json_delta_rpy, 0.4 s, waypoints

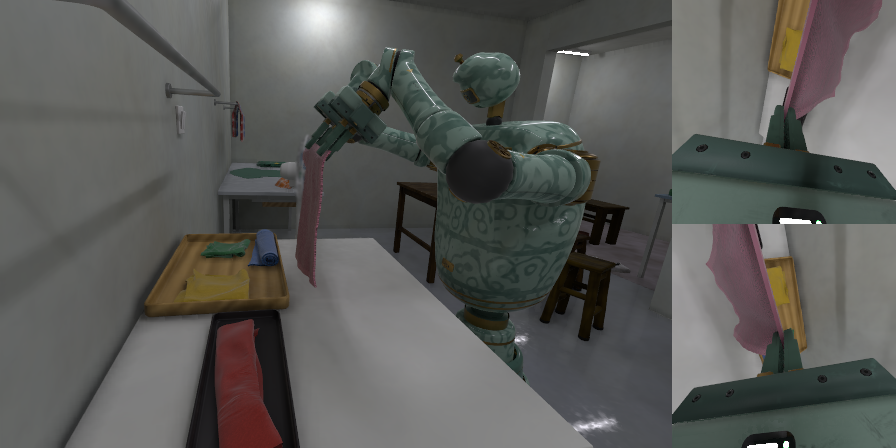R 547 -21 341, 64 6 -77, 77 1 64, 4. L 545 128 338, 63 -4 -78, -78 -1 -63, 3. Base. Camera 686 835 386, -23 -94 -26, -97 22 6

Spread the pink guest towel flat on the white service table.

{"right": {"position": {"x": 2.4, "y": -29.1, "z": -10.7}, "rotation": {"roll": -0.5, "pitch": 14.2, "yaw": -0.5}, "grip": 0.05}, "left": {"position": {"x": 2.3, "y": -28.1, "z": -11.0}, "rotation": {"roll": 0.0, "pitch": 13.8, "yaw": 0.0}, "grip": 0.04}, "base": {"forward": -0.1, "left": 0.0, "turn_left": 0.0}}
